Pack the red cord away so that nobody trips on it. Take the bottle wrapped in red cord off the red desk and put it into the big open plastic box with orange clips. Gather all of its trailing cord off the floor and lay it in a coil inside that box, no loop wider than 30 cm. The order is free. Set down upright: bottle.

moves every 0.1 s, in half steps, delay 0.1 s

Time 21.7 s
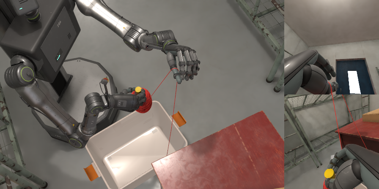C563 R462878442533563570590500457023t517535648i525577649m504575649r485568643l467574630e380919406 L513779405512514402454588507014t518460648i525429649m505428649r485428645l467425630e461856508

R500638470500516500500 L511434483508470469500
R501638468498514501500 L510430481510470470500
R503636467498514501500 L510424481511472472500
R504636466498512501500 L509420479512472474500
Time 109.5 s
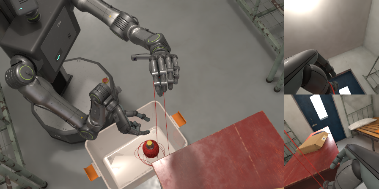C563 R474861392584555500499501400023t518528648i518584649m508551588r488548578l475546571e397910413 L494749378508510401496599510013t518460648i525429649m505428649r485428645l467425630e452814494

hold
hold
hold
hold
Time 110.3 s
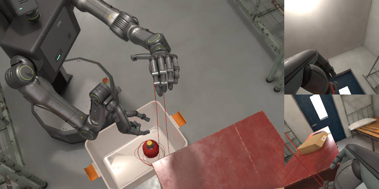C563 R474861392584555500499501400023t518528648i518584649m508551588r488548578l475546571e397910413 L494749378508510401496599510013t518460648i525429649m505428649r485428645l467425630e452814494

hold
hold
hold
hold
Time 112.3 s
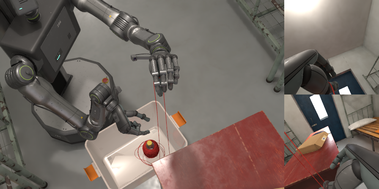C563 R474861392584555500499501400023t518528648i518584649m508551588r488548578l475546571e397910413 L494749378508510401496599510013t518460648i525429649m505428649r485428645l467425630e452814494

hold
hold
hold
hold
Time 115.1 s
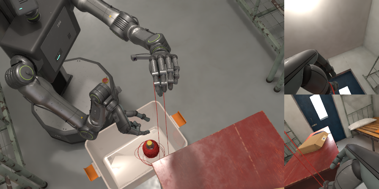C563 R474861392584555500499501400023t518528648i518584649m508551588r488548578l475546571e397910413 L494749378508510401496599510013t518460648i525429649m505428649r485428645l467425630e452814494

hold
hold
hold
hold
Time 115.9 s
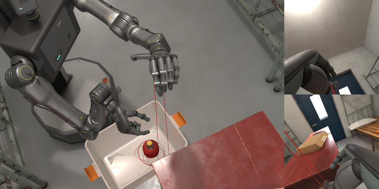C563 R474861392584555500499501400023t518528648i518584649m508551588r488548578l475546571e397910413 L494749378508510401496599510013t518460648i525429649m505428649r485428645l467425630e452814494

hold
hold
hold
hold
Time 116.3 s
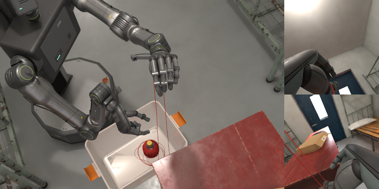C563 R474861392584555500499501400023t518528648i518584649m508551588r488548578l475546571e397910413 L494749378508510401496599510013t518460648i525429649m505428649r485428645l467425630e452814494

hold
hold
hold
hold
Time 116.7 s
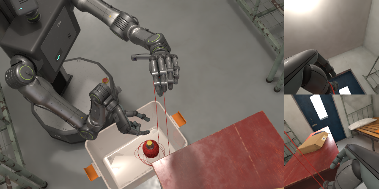C563 R474861392584555500499501400023t518528648i518584649m508551588r488548578l475546571e397910413 L494749378508510401496599510013t518460648i525429649m505428649r485428645l467425630e452814494

hold
hold
R521498505t500503500i500498500
R544498505t500505500i500496500
R562496507t500505500i500496500
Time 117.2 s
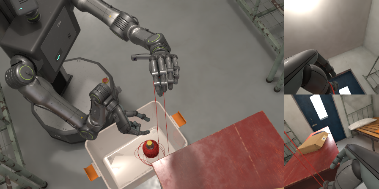C563 R474861392584555500499501400022t518528648i518584649m508551588r488548578l475546571e397910413 L494749378508510401496599510013t518460648i525429649m505428649r485428645l467425630e452814494

R564496506t500505500i500496500
R545496507t500504500i500496500
R523498504t500504500i500496500
Rt500504500i500495500
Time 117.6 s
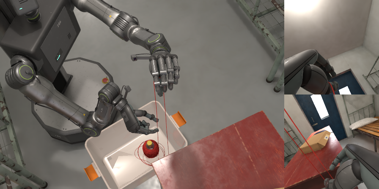C563 R484861392584555500499501400013t518535648i518579649m508551588r488548578l475546571e401908416 L494750378508510401496599510013t518460648i525429649m505428649r485428645l467425630e452814494

Rt500504500i500495500
Rt500504500i500495500
Rt499505500i500495500
Rt500505500i501495500
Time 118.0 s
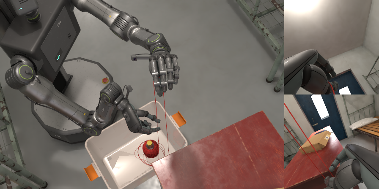C563 R485861392584555500499501400005t518540648i518573649m508551588r488548578l475546571e402908417 L494749378508510401496599510013t518460648i525429649m505428649r485428645l467425630e452814494

Rt500505500i501495500
Rt500505500i501495500
Rt500505500i500495500
Rt500505500i500495500
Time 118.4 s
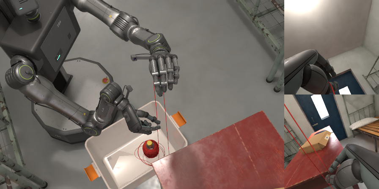C563 R485861392584555500499501400000t518546648i519567650m508551589r488548578l475546571e402908417 L494749378508510401496599510013t518460648i525429649m505428649r485428645l467425630e452814494

R500498504t500504499i500496499
R501498515502494499500t501515494i503484494m500500497r500500498l500500498
R500500530504490500500t503527488i505473488m500500496r500500496l500500497
R502504551509480501500t504533484i507467483m500500496l501500497
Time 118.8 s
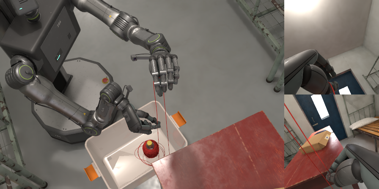C563 R485861393584555500500501400000t518550648i520562649m508552588r488548578l475546570e402908417 L494749378508510401496599510013t518460648i525429649m505428649r485428645l467425630e452814494

R503508570511474500500t504532485m500500496r500500496l501501497
R504510580513470501500i506468483m500500496r500500497l501501497
R504510580513470501500m500500496r500500497l500501497 Lt499500500
R503506559510476503500m500500496r500501497l500501497
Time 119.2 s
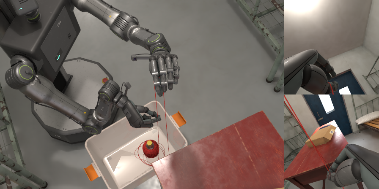C563 R486862403583554514512506401000t517551647i520562649m508552582r489548573l475547566e402909420 L494749378508510401496599510013t518460648i525429649m505428649r485428645l467425630e452814494

Rm500500496r500501497
Rm500500496r499501497l500501497
Rm500501497
Rr499501498 Lt500501500
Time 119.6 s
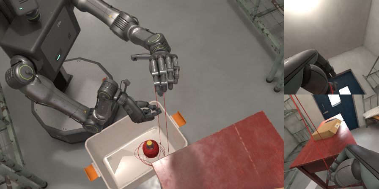C563 R486864410580555524522511403000t517551647i520562649m508552577r488549569l475548562e402909421 L494750378508510401496599510013t518460648i525429649m505428649r485428645l467425630e452814494

Rm500502499r500502499l500501499
Rr500502499
R498498505r500502499
R501508521504494499500 Lt500499500
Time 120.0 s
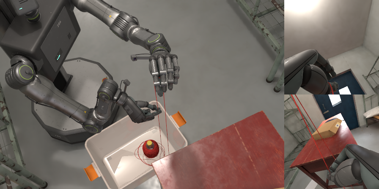C563 R486864411580555524522511403000t517551647i520562649m508554575r488550567l474550561e402909421 L494749378508510401496599510014t517461648i525429649m505428649r485428645l467425630e452814494

R503522542506488500500
R506542566511478502500
R508560584515472505500
R502576597517466506500
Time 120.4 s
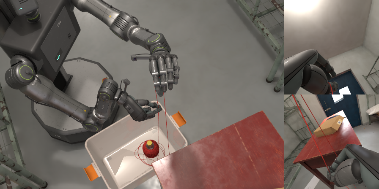C563 R487867416578554531528514405000t517551647i520562649m508554575r488551567l474550560e401912425 L494749378508510401496599510013t518460648i525429649m505428649r485428645l467425630e452814494

R496586602520464507500 Lt501500500
R478592600518464508500
R464596597517466511500
R446596589515468511500
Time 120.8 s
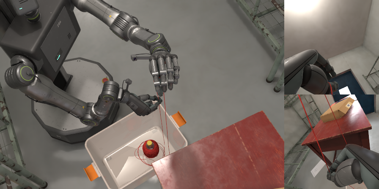C563 R486880433569553550544524414000t517551647i520562649m508554575r488551567l474550560e394919435 L494749379508510401496599510013t518460648i525429649m505428649r485428645l467425630e452814494

R431596579515470511500
R419596563513472512500
R407598548511474513500
R400598529508476514500 Lt499500500
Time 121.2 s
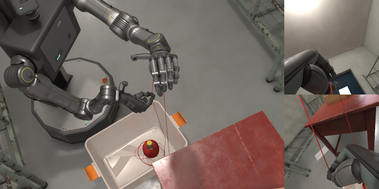C563 R476897447556552565556535425000t517551647i520562649m508554575r488551567l474550560e382928447 L494749379508510401496599510013t518460648i525429649m505428649r485428645l467425630e452814494

R395598512506478515500
R395596493505482513500
R397598475503486514500
R402598456500488513500
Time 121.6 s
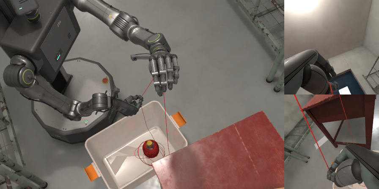C563 R459913450543553573562542433000t517551647i520562649m508554575r488551567l474550560e364936448 L494749379508510401496599510013t518460648i525429649m505428649r485428645l467425630e452814494

R411598439500492511500
R424598424497496510500
R438596414496500508500
R456596405494504507500
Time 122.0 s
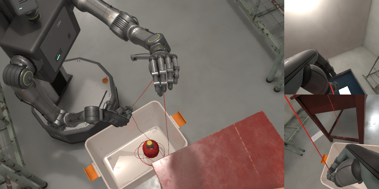C563 R444929441536555575562546436000t517551647i520562649m508554575r488551567l474550560e342941436 L494749378508510401496599510013t518460648i525429649m505428649r485428645l467425630e452814494

R471596400493508505500
R491596397493512503500
R508596397491514504500
R529596401490516502500
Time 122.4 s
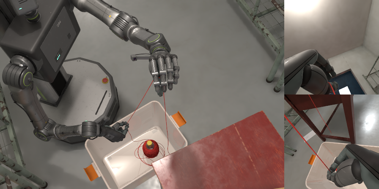C563 R438946425537558572559546433000t517551647i520562649m508554575r488551567l474550560e327939422 L494749379508510401496599510013t518460648i525429649m505428649r485428645l467425630e452814494

R545596408489518500500
R563596418489520500500
R576596431489520498500
R590596449489520498500
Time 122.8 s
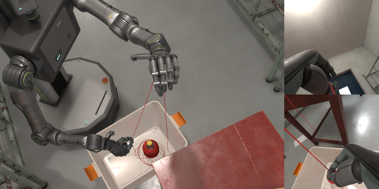C563 R445962409542562567552543427000t517551647i520562649m508554575r488551567l474550560e327937416 L494750378508510401496599510013t518460648i525429649m505428649r485428645l467425630e452814494

R597596468488522496500
R603594489490522495500
R603592506490522495500
R598586521492520495500
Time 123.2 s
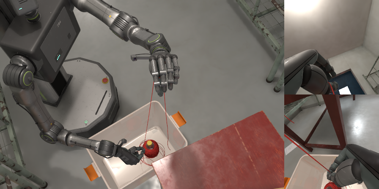C563 R460978401550564559545539419000t517551647i520562649m508554575r488551567l474550560e340938420 L494750378508510401496599510013t518460648i525429649m505428649r485428645l467425630e452814494

R587580533492518495500
R573568541492514495500
R559556544493512494500
R541536536
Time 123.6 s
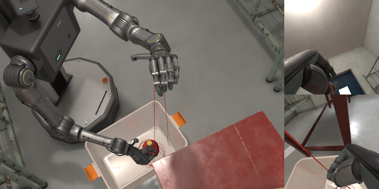C563 R475993404557564551538535414000t517551647i520562649m508554575r488551567l474550560e353937427 L494750378508510401496599510013t518460648i525429649m505428649r485428645l467425630e452814494

R524518523497504497500
hold
hold
hold
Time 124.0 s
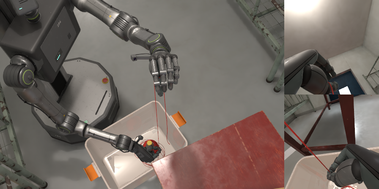C563 R480997408560564548536532413000t517551647i520562649m508554575r488551567l474550560e358937432 L494749379508510401496599510013t518460648i525429649m505428649r485428645l467425630e452814494

hold
hold
hold
hold
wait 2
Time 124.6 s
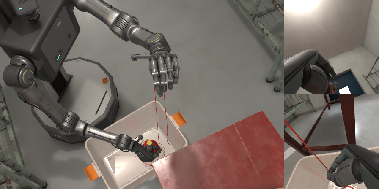C563 R480997408560564548536532412000t517551647i520562649m508554575r488551567l474550560e359937432 L494749379508510401496599510013t518460648i525429649m505428649r485428645l467425630e452814494

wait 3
Rt505530486i506469484
Rt503514493i502484492m500499504r500499502l501498502
Rt501489500i499508499m500497509r500497508l501498506
Rt502482500i498520501m500498511r500496508l501497507
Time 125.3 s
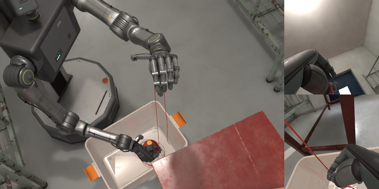C563 R480997408560564548536532412000t517550647i520562649m508553577r488550568l474548562e359937432 L494749379508510401496599510013t518460648i525429649m505428649r485428645l467425630e452814494

Rt501477501i498522501m500500505r500498508l500499507
Rt500485501m500500503r500500505
Ri500505500m499500503r500500502l500500502
Ri500501500r500500501l501500501
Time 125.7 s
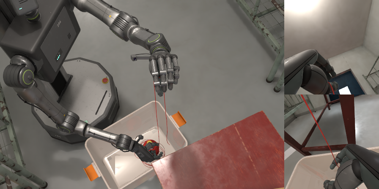C563 R480997408560564548536532412022t518528648i518584649m508552586r488548578l474547570e359937432 L494749378508510401496599510013t518460648i525429649m505428649r485428645l467425630e452814494

hold
hold
hold
hold
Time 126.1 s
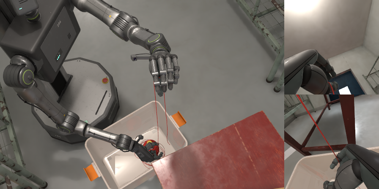C563 R480997408560564548536532412023t518527648i518584649m507552588r488547578l475547570e359937432 L494749379508510401496599510013t518460648i525429649m505428649r485428645l467425630e452814494

hold
hold
R495494498
R480482486497500499500
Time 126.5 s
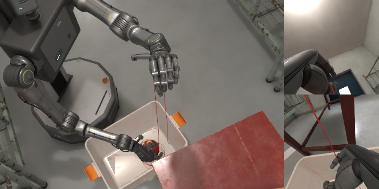C563 R480997408560564548536532412023t518527648i518584649m507552588r488547578l475547570e359937432 L494749379508510401496599510013t518460648i525429649m505428649r485428645l467425630e452814494

R464464473497500497500
R448442460496500495500
R444420453496500495500
R450398457495500493500
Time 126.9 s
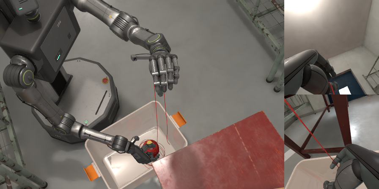C563 R474992403561564547536530412023t518527648i518584649m507552588r488547578l475547570e353938430 L494749378508510401496599510013t518460648i525429649m505428649r485428645l467425630e452814494

R463378465495500493500
R482366475496498491500
R496358482495498493500
R504356488495498493500
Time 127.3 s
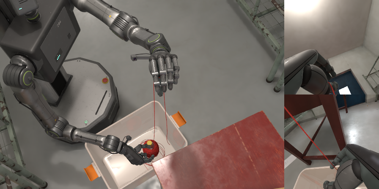C563 R469972397563563545537526411023t518527648i518584649m507552588r488547578l475547570e344939425 L494749379508510401496599510013t518460648i525429649m505428649r485428645l467425630e452814494

R505354492495498493500
R507354491495498491500
R507354491495498491500
R507354491495498491500
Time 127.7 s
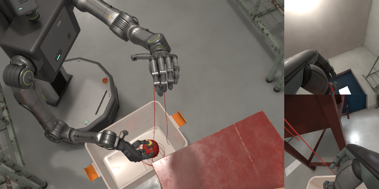C563 R470949395566562543538522410023t518527648i518584649m507552588r488547578l475547570e344937419 L494749379508510401496599510013t518460648i525429649m505428649r485428645l467425630e452814494

R507354491495498491500
R505354492495500493500
R505354492495500493500
R506354493495498493500
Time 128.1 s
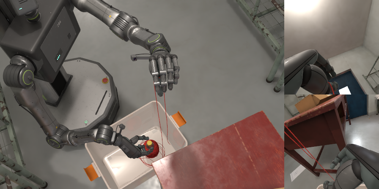C563 R471926393568560541539518410023t518527648i518584649m507552588r488547578l475547570e349933410 L494749378508510401496599510013t518460648i525429649m505428649r485428645l467425630e452814494

R507354491495498493500
R507354491495498491500
R507354491495498491500
R505354492495500491500
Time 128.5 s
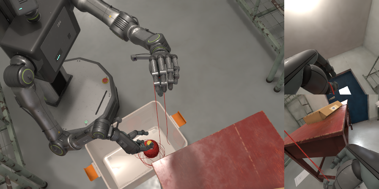C563 R472902391571559540540513409023t518527648i518584649m507552588r488547578l475547570e357925398 L494750378508510401496599510013t518460648i525429649m505428649r485428645l467425630e452814494

R505354492495500493500
R505356492495500493500
R505356492495498493500
R505356492495498493500
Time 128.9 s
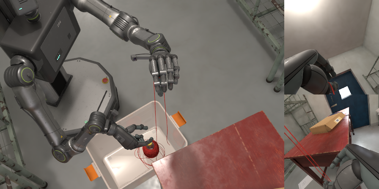C563 R473878389573557538541509409023t518527648i518584649m507552588r488547578l475547570e367913385 L494749378508510401496599510013t518460648i525429649m505428649r485428645l467425630e452814494

R504354492493498494500
R504356492493500494500
R504360492495500493500
R504370492495500493500
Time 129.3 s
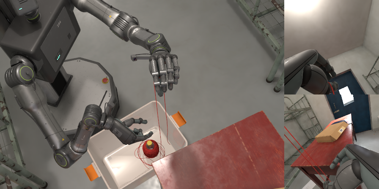C563 R474855388575555537541505409023t518527648i518584649m507552588r488547578l475547570e376896374 L494749378508510401496599510013t518460648i525429649m505428649r485428645l467425630e452814494

R504382494495500493500
R502396495495500493500
R503414497496500495500
R502444499
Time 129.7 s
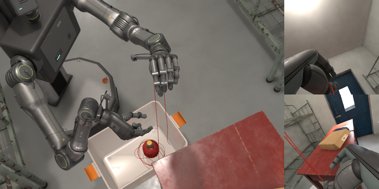C563 R475836386577553536541501409023t518527648i518584649m507552588r488547578l475547570e383880367 L494749378508510401496599510013t518460648i525429649m505428649r485428645l467425630e452814494

hold
hold
hold
hold
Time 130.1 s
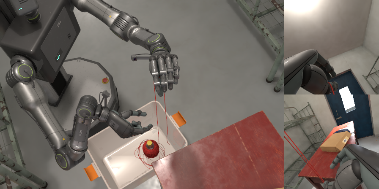C563 R476832386577553535541501409023t518527648i518584649m507552588r488547578l475547570e385875365 L494750378508510401496599510013t518460648i525429649m505428649r485428645l467425630e452814494

hold
hold
hold
hold
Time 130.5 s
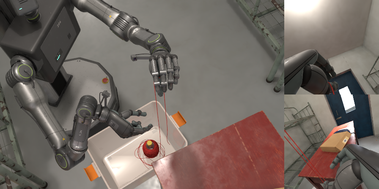C563 R476831386577553535541501409023t518527648i518584649m507552588r488547578l475547570e385875365 L494749378508510401496599510013t518460648i525429649m505428649r485428645l467425630e452814494

hold
hold
hold
hold
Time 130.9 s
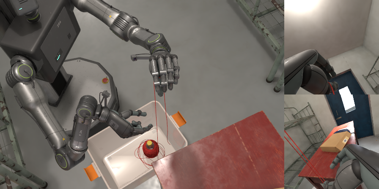C563 R476832386577553535541501409023t518527648i518584649m507552588r488547578l475547570e385875365 L494749378508510401496599510013t518460648i525429649m505428649r485428645l467425630e452814494

hold
hold
hold
hold
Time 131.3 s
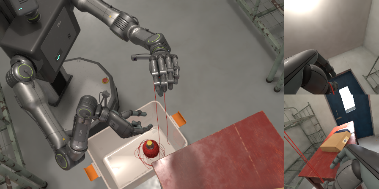C563 R476832386577553535541501409023t518527648i518584649m507552588r488547578l475547570e385875365 L494749378508510401496599510013t518460648i525429649m505428649r485428645l467425630e452814494

hold
hold
hold
hold
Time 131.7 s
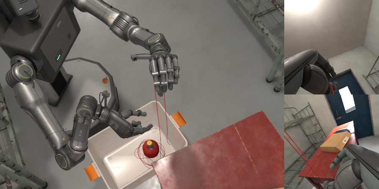C563 R476832386577553535541501409023t518527648i518584649m507552588r488547578l475547570e385875365 L494749378508510401496599510013t518460648i525429649m505428649r485428645l467425630e452814494

hold
hold
hold
hold
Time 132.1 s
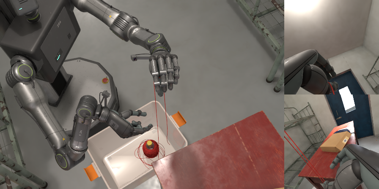C563 R476832386577553535541501409023t518527648i518584649m507552588r488547578l475547570e385875365 L494749378508510401496599510013t518460648i525429649m505428649r485428645l467425630e452814494

hold
hold
hold
hold
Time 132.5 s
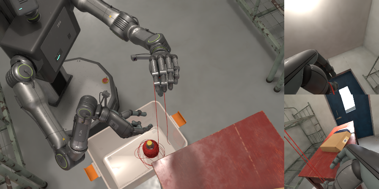C563 R476832386577553535541501409023t518527648i518584649m507552588r488547578l475547570e385875365 L494749378508510401496599510013t518460648i525429649m505428649r485428645l467425630e452814494

hold
hold
hold
hold
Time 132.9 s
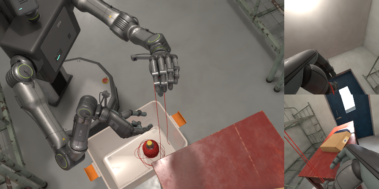C563 R476832386577553535541501409023t518527648i518584649m507552588r488547578l475547570e385875365 L494749378508510401496599510013t518460648i525429649m505428649r485428645l467425630e452814494

hold
hold
hold
hold
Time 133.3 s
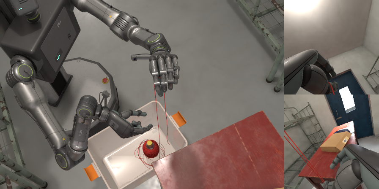C563 R476832386577553535541501409023t518527648i518584649m507552588r488547578l475547570e385875365 L494749378508510401496599510013t518460648i525429649m505428649r485428645l467425630e452814494

hold
hold
hold
hold
